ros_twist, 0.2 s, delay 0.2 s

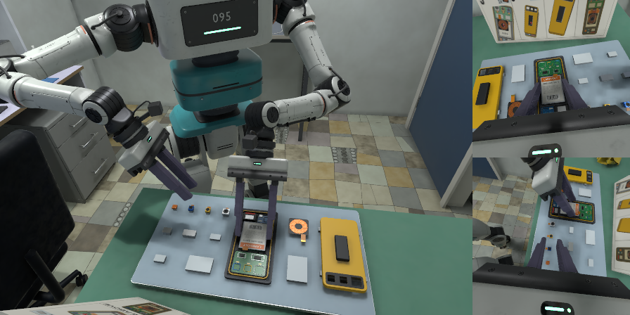R 407 -194 91, 28 47 -83, 86 -51 0, 28. L 543 -84 40, 54 -32 -78, -50 -86 0, 57. Base. Camera 931 -235 585, -74 24 -62, 34 94 -6

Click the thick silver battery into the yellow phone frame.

right_twist: {linear: {x: 0.002, y: -0.001, z: -0.003}, angular: {x: 0.00, y: 0.00, z: 0.00}}
right_gripper: {position: 0.028}
left_twist: {linear: {x: -0.005, y: 0.002, z: -0.025}, angular: {x: 0.00, y: 0.00, z: 0.00}}
left_gripper: {position: 0.047}
cmd_vel: {linear: {x: 0.000, y: 0.000}, angular: {z: 0.00}}
